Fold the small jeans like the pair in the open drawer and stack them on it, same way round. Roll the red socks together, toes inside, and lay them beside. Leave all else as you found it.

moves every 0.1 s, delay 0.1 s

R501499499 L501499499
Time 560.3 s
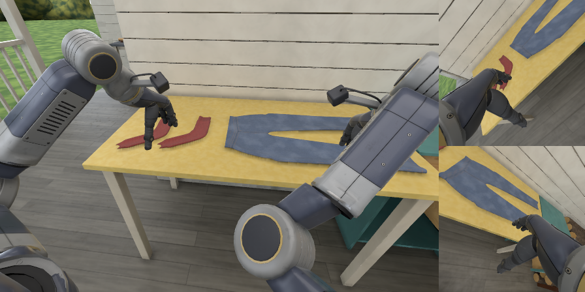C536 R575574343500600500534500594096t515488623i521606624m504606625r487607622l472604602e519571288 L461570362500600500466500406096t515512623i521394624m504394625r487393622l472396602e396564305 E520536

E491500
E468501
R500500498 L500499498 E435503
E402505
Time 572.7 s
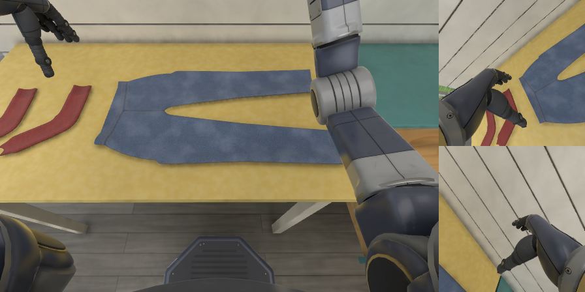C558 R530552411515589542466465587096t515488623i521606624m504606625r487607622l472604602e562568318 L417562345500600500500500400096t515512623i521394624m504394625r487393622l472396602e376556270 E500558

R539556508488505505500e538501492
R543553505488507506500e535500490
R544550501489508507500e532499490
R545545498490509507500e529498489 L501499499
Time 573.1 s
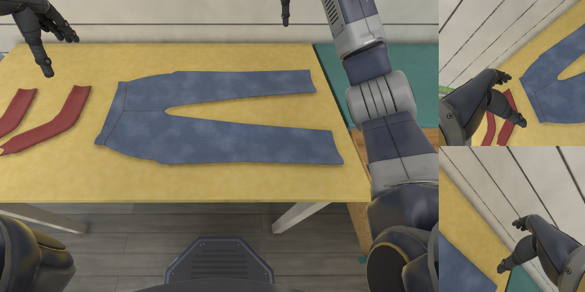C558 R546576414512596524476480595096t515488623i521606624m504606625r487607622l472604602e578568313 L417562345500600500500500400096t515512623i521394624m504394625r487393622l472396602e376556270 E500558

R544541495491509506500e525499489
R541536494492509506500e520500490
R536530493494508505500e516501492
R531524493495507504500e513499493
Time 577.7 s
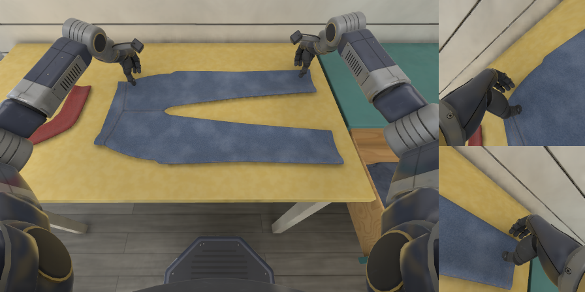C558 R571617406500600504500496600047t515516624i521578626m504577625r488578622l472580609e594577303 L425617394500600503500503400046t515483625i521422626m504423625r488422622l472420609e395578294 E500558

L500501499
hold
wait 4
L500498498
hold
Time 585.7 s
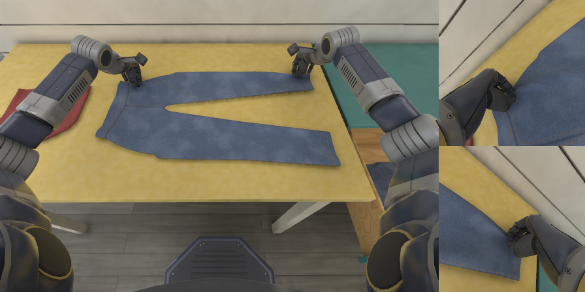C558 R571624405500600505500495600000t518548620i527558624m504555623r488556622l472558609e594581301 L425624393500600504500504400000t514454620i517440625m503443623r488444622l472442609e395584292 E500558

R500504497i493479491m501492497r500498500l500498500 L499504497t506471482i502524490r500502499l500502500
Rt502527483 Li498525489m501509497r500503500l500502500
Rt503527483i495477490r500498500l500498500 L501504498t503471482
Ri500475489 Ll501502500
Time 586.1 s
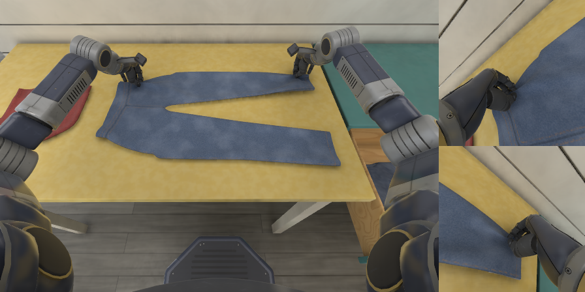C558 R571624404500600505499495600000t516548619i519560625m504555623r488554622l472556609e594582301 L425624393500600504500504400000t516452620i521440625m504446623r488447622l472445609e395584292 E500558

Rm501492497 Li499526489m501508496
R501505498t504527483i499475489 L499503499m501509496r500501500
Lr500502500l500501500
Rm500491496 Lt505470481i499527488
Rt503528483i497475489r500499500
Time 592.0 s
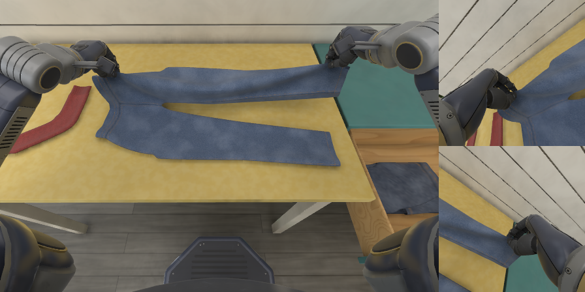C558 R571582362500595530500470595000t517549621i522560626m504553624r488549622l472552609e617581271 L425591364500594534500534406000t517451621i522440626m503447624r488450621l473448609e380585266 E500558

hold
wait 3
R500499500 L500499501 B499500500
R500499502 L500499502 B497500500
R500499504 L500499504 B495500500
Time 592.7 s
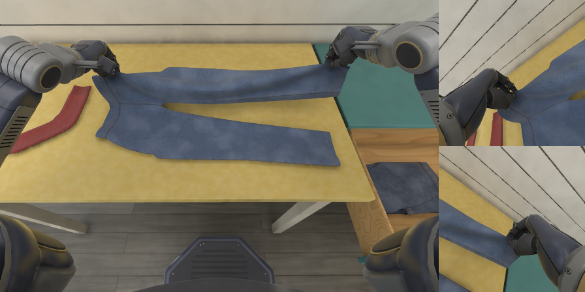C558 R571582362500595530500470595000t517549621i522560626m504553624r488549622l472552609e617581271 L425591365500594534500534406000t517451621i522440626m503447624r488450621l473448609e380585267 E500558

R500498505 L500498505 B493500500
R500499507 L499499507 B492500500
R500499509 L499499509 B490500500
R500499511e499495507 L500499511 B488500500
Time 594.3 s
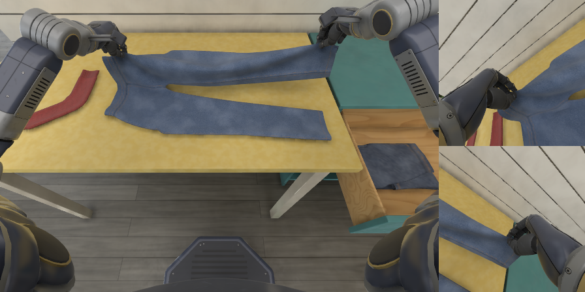C558 R571582384500595531500469595000t517549621i522560626m504553624r488549622l472552609e611576286 L425591387500594534500534406000t517451621i522440626m503447624r488450621l473448609e386580283 E500558

R500499508e498496505 L500499508 B491500500
R500499507e498495505 L500500507 B492500500
R500499505 L500500505 B493500500
R500499503 L499499503 B495500500
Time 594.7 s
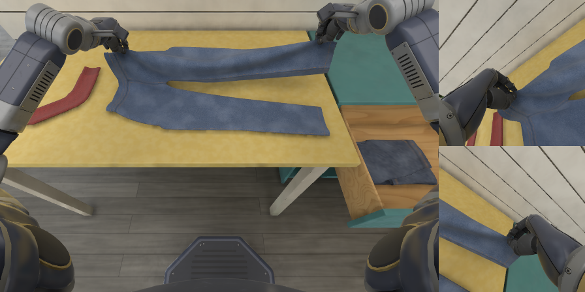C558 R570582388500595531500469595000t517549621i522560626m504553624r488549622l472552609e610574288 L425591391500594534500534406000t517451621i522440626m503447624r488450621l473448609e387579285 E500558

hold
L500499500
hold
R500499499
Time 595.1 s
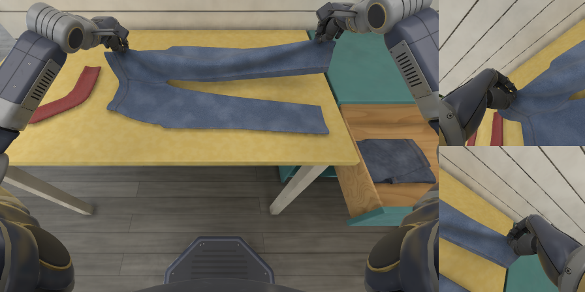C558 R571582389500595531500469595000t517549621i522560626m504553624r488549622l472552609e609574288 L425591392500594534500534406000t517451621i522440626m503447624r488450621l473448609e388579285 E500558

hold
hold
hold
R500500499
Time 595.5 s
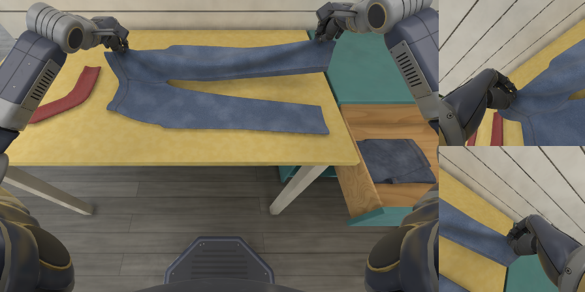C558 R571581389500595531500469595000t517549621i522560626m504553624r488549622l472552609e609574288 L425591392500594534500534406000t517451621i522440626m503447624r488450621l473448609e388579285 E500558

hold
hold
R500500497501500500500 L500500498
R500502495 L500501497501500500500
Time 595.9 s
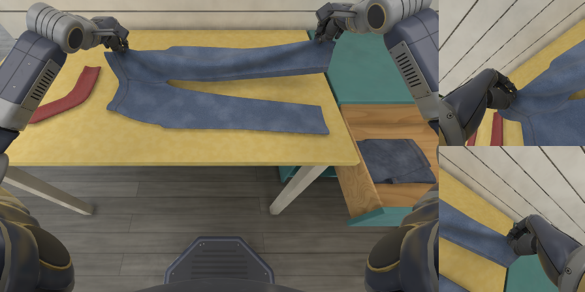C558 R570582389500595531500469595000t517549621i522560626m504553624r488549622l472552609e609575288 L425591392500594534500534406000t517451621i522440626m503447624r488450621l473448609e388579285 E500558

R501504493502500500500 L500502495502500500500
R500506491504500500500 L500503494503500500500
R500507489505500500500 L499505493504500500500
R500509488505500500500 L500507492504500500500
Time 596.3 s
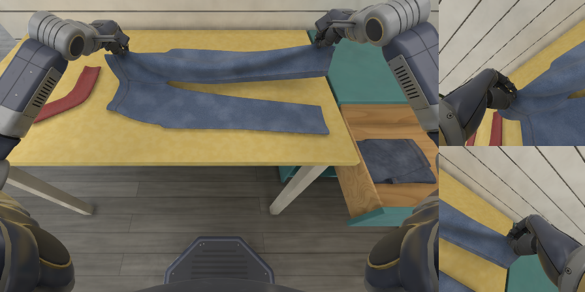C558 R570584386500594535500465594000t517549621i522560626m504553624r488549622l472552609e610578285 L425592390500593537500537407000t517451621i522440626m503447624r488450621l473448609e387581283 E500558

R500512486505500500500 L499508490504500500500
R499515484506500500500 L499509489505500500500
R499515483507500500500 L499509489506500500500
R499515482506500500500e499523476 L500509488505500500500
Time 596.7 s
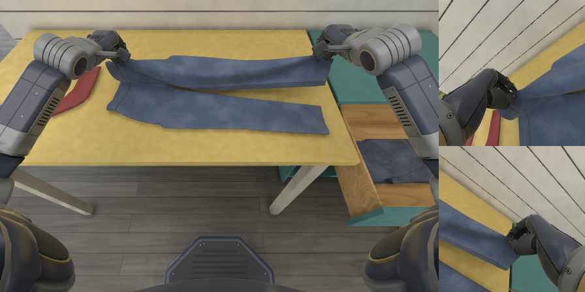C558 R570590381500590543500457590000t517549621i522560626m504553624r488549622l472552609e611587277 L425596387500590544500544410000t517451621i522440626m503447624r488450621l473448609e387588278 E500558

R500516483506500500500e498522476 L499510488505500500500i497529487
R500516483506500500500 L499511488505500500500
R499517483505500500500 L500512488505500500500
R499516483505500500500 L500511489505500500500m502510495r500501500
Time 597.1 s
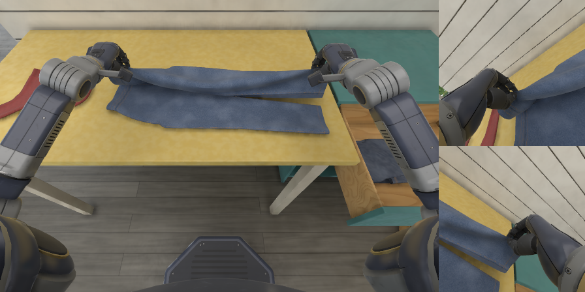C558 R570597374500586551500449586000t517549621i522560626m504553624r488549622l472552609e610598266 L425601382500586551500551414000t517451621i523440627m503447624r488450621l473448609e388596270 E500558

R499515485504500500500 L499511489505500500500l500501500e506515482
R499514487504500500500 L499509490504500500500
R499512489503500500500 L500508491503500500500
R499509490502500500500 L500506493503500500500
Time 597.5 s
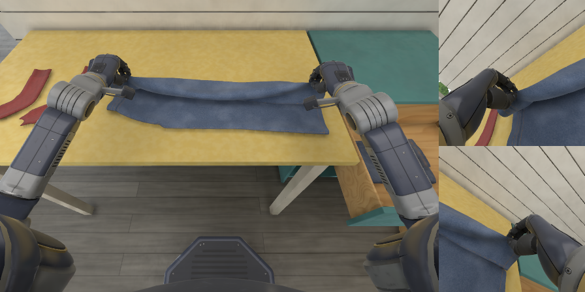C558 R570604368500582557500443582000t517549621i522560626m504553624r488549622l472552609e605608255 L425606378500583556500556417000t518452621i523441627m505447625r488451621l472449609e391604262 E500558

R500507493502500500500 L499504495
R499505495 L500503496501500500500
L500502497501500500500
R500500498
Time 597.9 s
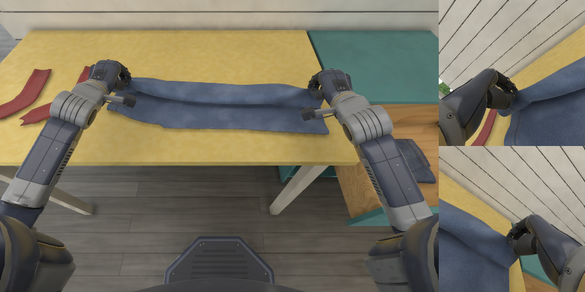C558 R569607366500581559500441581000t517549621i522560626m504553624r488549622l472552609e601612250 L425608376500581558500558419000t518452621i523441627m505447625r488451621l473449609e393608258 E500558

hold
hold
R500499499501500500500
hold
hold
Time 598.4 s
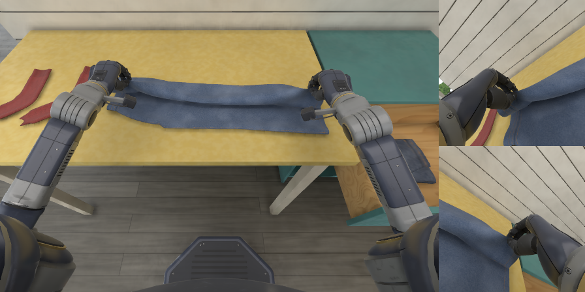C558 R569607366500581559500441581000t517549621i522560626m504553624r488549622l472552609e601613249 L425608376500581559499559419000t518452621i523441627m505447625r488451621l473449609e393608258 E500558

hold
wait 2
R501502497 L499500498
R501504495 L499502497
R501506493 L499505495
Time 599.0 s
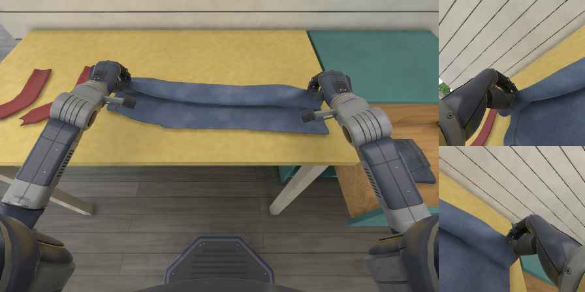C558 R570608365501581559500441581000t517549621i522560626m504553624r488549622l472552609e600613248 L424608376500581559499559419000t518452621i523441627m505447625r488451621l473449609e393608257 E500558

R501508492 L499507494
R501510490 L499509492500500499500
R501512488 L499510491
R501512487e495503482 L498510491
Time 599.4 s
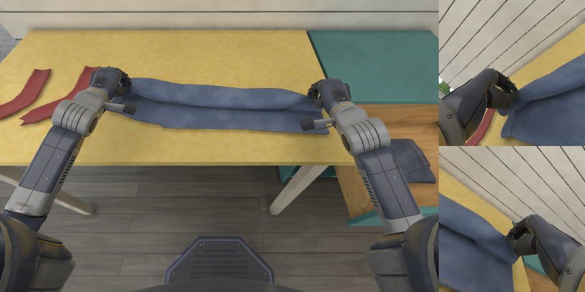C558 R570611362501581559500441581000t517549621i522560626m504553624r488549622l472552609e598615244 L424612374501581559500559419000t518452621i523441627m505447625r488451621l473449609e394610254 E500558

R501512487e497502483 L498510492
R501512487499499501500e496501484 L500511492499500500500
R500511487498499501500e497501486 L500510492498500500500
R500509489498500500500e498500489 L500508493498500500500
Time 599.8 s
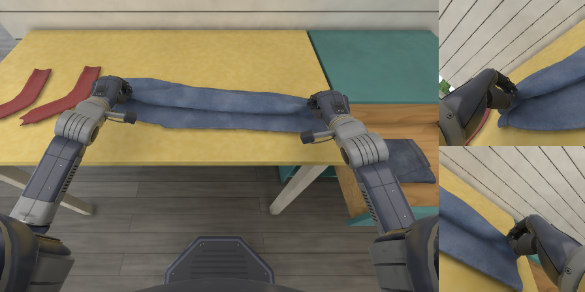C558 R570617356500581558500442581000t517549621i522560626m504553624r488549622l472552609e596617236 L424617370501582558500558418000t518452621i523441627m505447625r488451621l473449609e397613249 E500558

R500507491 L499507494498500500500
R500505493499500500500 L500506495
R500503495499500500500 L500504496
R500501497
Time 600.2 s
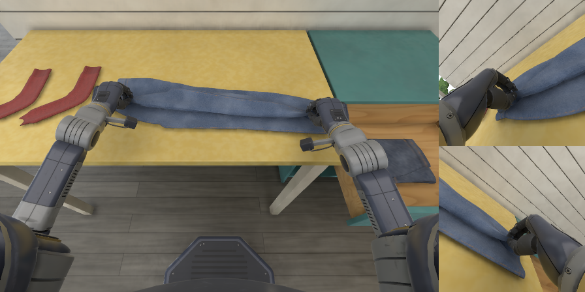C558 R570620353500582557500443582000t517549621i522560626m504553624r488549622l472552609e594617231 L424620368501583556500556417000t518452621i523441627m505447625r488451621l473449609e397613247 E500558

hold
hold
R500499499498500500500 L500499499498500500500
R500498499496500500500t502520488i498478491m500494496r499503500l500502500 L500498499497500500500t502478487i496522490m499506496r500497500l500497500
R501498499496500500500t499502499i499489496m500500499r499507500l499506500 L500498499496500500500t499497498i497510496m499500499r500493500l499494500
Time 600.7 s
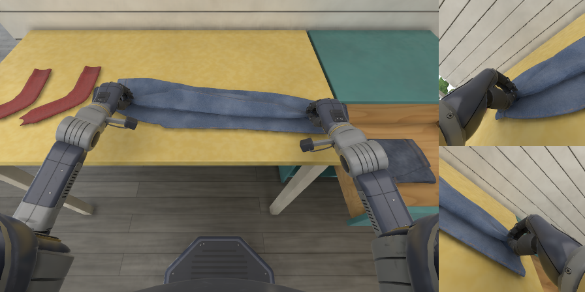C558 R570620352500583556500444583000t517549621i522560626m504553624r488549622l472552609e595616232 L423620368501583555500555417000t518452621i523441627m505447625r488451621l473449609e397613247 E500558

R501498498497500500500t498487504i500498499m500505501r500508500l500508500 L500498499496499500500t499512503i500502499m499495501r500492500l500493500
R500499498497500500500t498483504i500501499m500508501r500509500l500507500 L499498498497499501500t499517503i503500498m501491501r500491500l500491500
R500499498496500500500t498483504i499499499m500506501r500505500l501505500 L500499498497500501500t498516504i502501499m501493501r500495500
R500499498496500500500t499488501i499504500m500506500r500506500l500506500 L500499498496500500500t499511501i501495499m500494500r500494500l500493500
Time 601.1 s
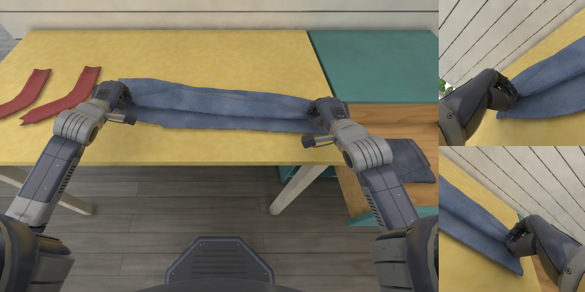C558 R570620352500586551500449586004t516539624i521559625m504558625r487558622l472559609e598615234 L423620368500586550500550414004t516461623i520442625m504442625r488442621l472442609e395611249 E500558

R500499497496500500500t500496500i500503500m500503500 L500499498496500500500t500505500i501496500r500495500l500495500
R500499497496501500500t500497499i500505500m500504500r500505500l500506500 L500499497496500500500i500495501m500496500r500495500l500495500
R500499497496500500500 L500499496496500500500t500501500i500496501m500497500r500496500l500496500
R500499496494500500500i500503500m500502500 L500499496494500500500t500501500r500498500e490488507
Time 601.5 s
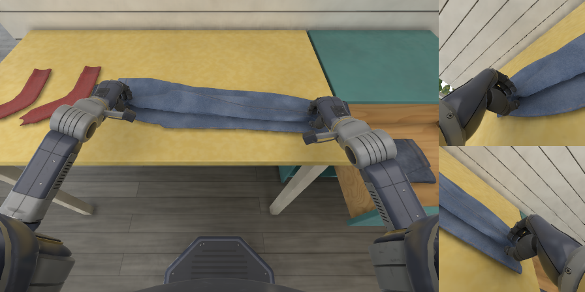C558 R570620351500589545501455589019t515529625i521563625m504564625r487564622l472566609e600613237 L423620367500589545500545411020t515471624i521436625m504436625r488436621l472434609e392608251 E500558

R500500494492500500500i500502500m500502500r500502500 L500500495492500500500m500499500r500499500
R500501492491500500500l500501500 L500501492491500500500t500501500
R500501489491500500500t500499500i500501500 L500501489491500500500i500499500m500499500r500499500l500499500
R500500487491500500500l500501500 L500500487491500500500t500501500
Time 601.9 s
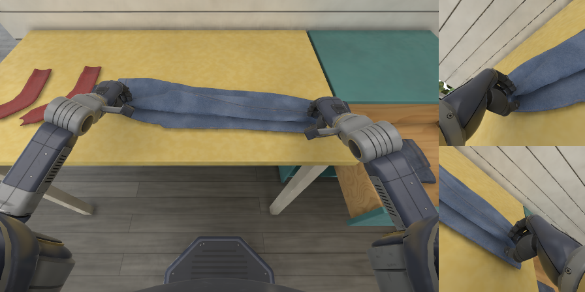C558 R570620348500594535500465594024t515528624i521566625m504566625r487567622l473568609e604609241 L423620364500594535500535406023t515472624i521434626m504434625r488434621l472431609e388604254 E500558

R500501486491500500500i500501500m500501500r500501500l500501500 L500501486491500500500t500501500m500499500r500499500l500499500
R500501486491500500500t500499500 L500501486491500500500t500501500
R500500486491500500500t500498500i500501500m500502500r500502500l500502500 L500500486491500500500t500502500i500499500m500499500r500498500l500498500
R500499485492500500500i500501500m500501500r500501500 L500499484492500500500m500499500
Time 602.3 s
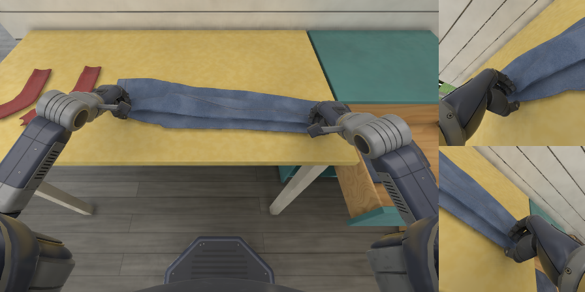C558 R570621342500598520501480598026t515527624i521567625m504567625r487568622l472569609e609605243 L423621357500598520500520402025t515473624i521433626m504433625r488432621l472430609e385599256 E500558

R500498483493500500500t500498500i500502500m500502500r500502500l500502500 L500498482492500500500t500502500i500498500m500498500r500498500l500498500e493490499
R500497484493500500500 L500497482493500500500e493489500
R500496488493500500500t500499500l500501500 L500496485493500500500t500502500m500498500r500499500l500499500
R499495493495500500500l500501500 L500494492m500499500
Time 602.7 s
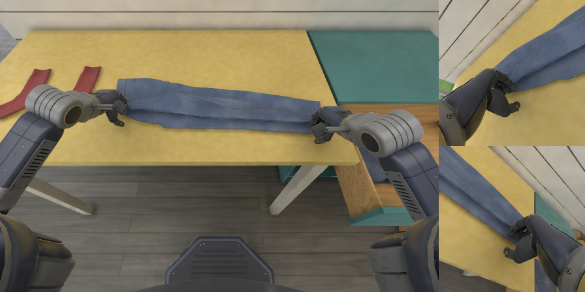C558 R570620335500600509501491600030t515525624i521569625m504569625r487570622l472571609e611602244 L423620350500600509500509400029t515475624i521431626m504431625r488430621l472428609e382595256 E500558

R500493498t500499500i500501500m500501500r500501500l500501500 L501492497498500500500i500499500m500499500r500499500l500499500
R500489500499500500500 L500489498498500500500
R500485501498500500500t500498500i500501500l500501500e508488513 L500485498i500499500m500499500r500499500l500499500
R501482502e509485514 L500482498499500500500
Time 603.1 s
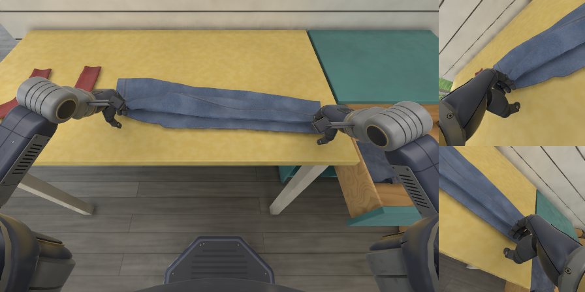C558 R570617334500600506501494600031t515524624i521570625m504570625r487571622l472572609e613600247 L423617348500600505500505400031t514476624i522430626m504430625r488429621l472428609e381593257 E500558

R500480503499500500500i500501500m500501500r500501500l500501500e508485515 L500480499t501501500i499499500m500499500r500499500l500499500
R500478504l500501500e507484518 L500478499499501500500
R500478505499500500500 L500477499t500501500
R500485503 L500485500499500500500
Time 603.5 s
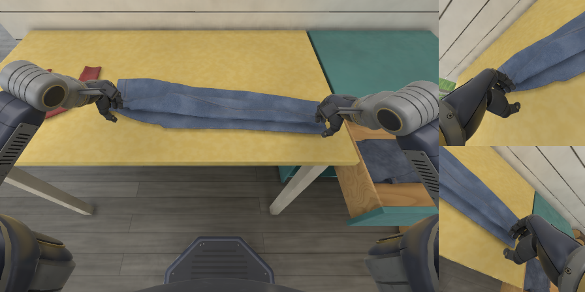C558 R570607336500600504501496600034t514523624i521571625m504571625r487572622l472573609e617591255 L423607348500600504500504400033t515477624i521429626m504429625r488428622l472427609e379586261 E500558

L500494500
L500499499
hold
hold
hold
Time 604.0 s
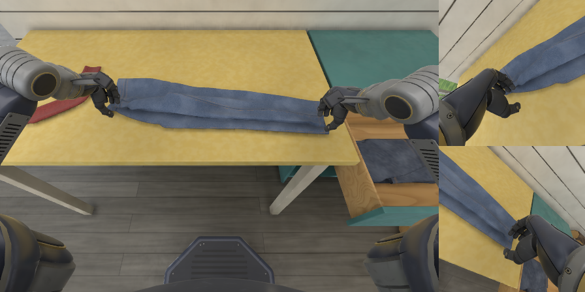C558 R570605336500600503501497600034t514523624i521571625m504571625r487572622l472574609e617590256 L423605348500600503500503400034t515477624i521429626m504429625r488428622l472427609e379585262 E500558

hold
L500500499
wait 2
R500499500 L503499501l500499500
R499499502t501499500i500501500r500501500l500501500 L507499503t500501500i500499500m500499500r500499500
R498500504 L511499505499500500500
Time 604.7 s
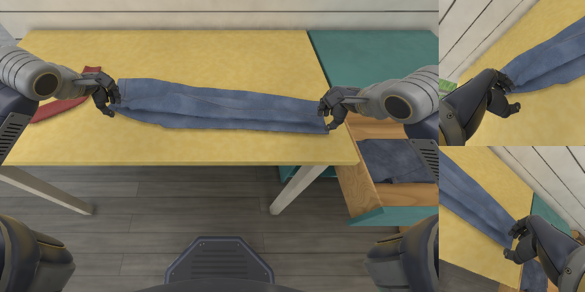C558 R570605336500600503501497600034t515523624i521571625m504571625r487572622l472574609e617590257 L424605348500600503500503400034t515477624i521429626m504429625r488428622l472426609e379585263 E500558

R498500505t500499500i500501500m500501500l500501500 L514499507498500500500t500502500i500498500m500498500r500498500l500498500
R498500505499500500500 L517498509498500500500
R497499507t500498501i500501500m500502500r500501500l500501500 L521497510t500503500i500498500m500498500r500498500l500498500e506490524
R496500508 L524498511498500500500t500502500
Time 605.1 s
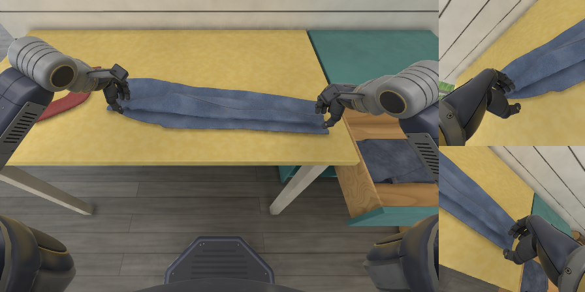C558 R569605339500600502501498600036t515522624i521572625m504572625r487573622l472575609e617590259 L431604352500600500500500400037t515479624i521427626m504427625r488426622l472424609e381583270 E500558

R496500509t500498500i500502500r500502500l500502500 L525498512497500500500t500503500i500497500m500498500r500498500l500498500
R496500509i500501500 L526498513497500500500
R495500509499500500500i500502500m500501500l500502500 L525498512498500500500t500503500i500497500m500497500r500497500l500497500
R496500509t500499500i500501500 L523499511498500500500m500498500r500498500
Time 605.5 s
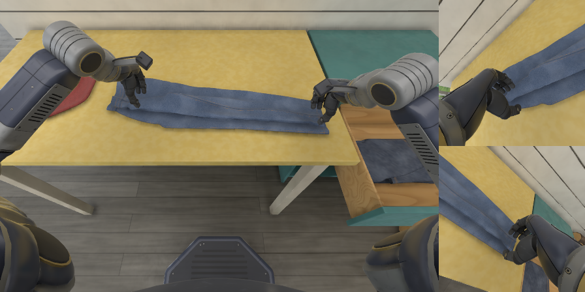C558 R567605343500600502501498600039t515519624i521574626m504574625r487575622l472576609e616589264 L442604357500600496500496400043t515482624i521424626m504425625r487424622l472422609e386579282 E500558

R496500508t500499500i500501500m500502500r500501500l500502500 L522499511498500500500t500502500i500498500m500498500r500497500l500497500
R496500508i500501500l500501500 L521499511498500500500e514490521
R495501508500500500500t500498500m500502500r500502500l500501500 L520499510498500500500t500502500i500498500m500498500r500498500l500498500e515491520
R495501508i500501500 L519499509497500500500e515493518
